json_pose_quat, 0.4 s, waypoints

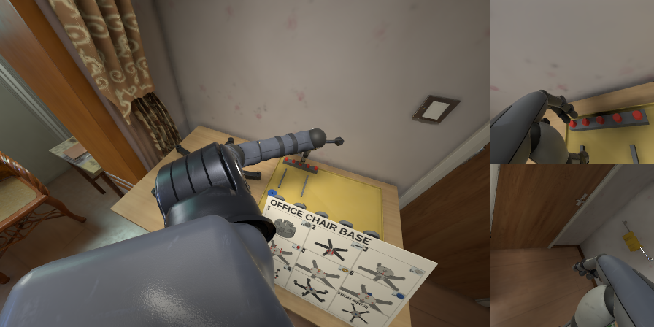R 463 -312 498, 0 0 -100, 100 0 0, 96, tips 15 -12 123, 21 106 124, 4 106 125, -13 107 122, -28 104 102. L 509 560 121, -1 0 -100, -32 -95 0, 51, tips 15 -14 124, 24 -80 126, 7 -80 126, -10 -40 66, -21 -39 60. Base. Head 72 48. Camera 75 75 735, 21 63 -74, 95 -32 0
{"right": {"position": [0.463, -0.312, 0.498], "rotation": [0.000, 0.707, 0.707, 0.000], "gripper": 0.096, "thumb": [0.015, -0.012, 0.123], "index": [0.021, 0.106, 0.124], "middle": [0.004, 0.106, 0.125], "ring": [-0.013, 0.107, 0.122], "little": [-0.028, 0.104, 0.102]}, "left": {"position": [0.509, 0.560, 0.121], "rotation": [0.001, 0.986, -0.164, -0.007], "gripper": 0.051, "thumb": [0.015, -0.014, 0.124], "index": [0.024, -0.080, 0.126], "middle": [0.007, -0.080, 0.126], "ring": [-0.010, -0.040, 0.066], "little": [-0.021, -0.039, 0.060]}, "base": [0.000, 0.000, 0.000], "head": [1.250, 0.838]}

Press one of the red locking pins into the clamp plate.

{"left": {"position": [0.593, 0.533, 0.094], "rotation": [0.002, 0.970, -0.243, 0.000], "little": [-0.021, -0.039, 0.059]}}
